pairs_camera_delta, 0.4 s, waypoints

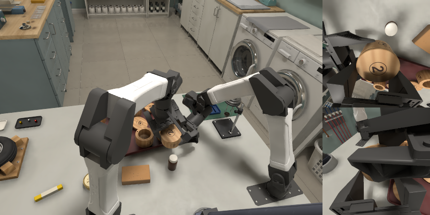R 45 107 756, -71 68 -21, -68 -57 45, 74. L 31 101 754, 6 58 81, -91 36 -19, 73. Camera 690, 6 -74 -67

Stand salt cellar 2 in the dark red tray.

R: position x=+0 y=-1 z=-1 rotation rx=-0.2 ry=-0.2 rz=+0.1 grip=+1 | L: position x=+0 y=+0 z=-1 rotation rx=+0.1 ry=+0.0 rz=-0.1 grip=-7
